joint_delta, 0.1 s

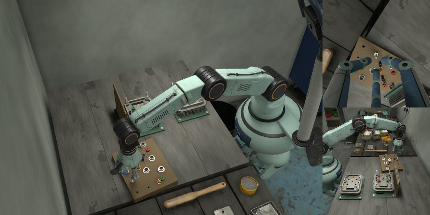R joints -11 50 47 -2 74 95, 636 127 105, -1 0 -100, 12 -99 0, 27, tips 0 -21 146, 19 10 146, -19 11 146. Torso joints 238. Base. Camera 791 885 1287, -24 -64 -73, -94 34 1

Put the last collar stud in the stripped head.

R501508510500482562501t500500500i500500500m500500500 B500500500
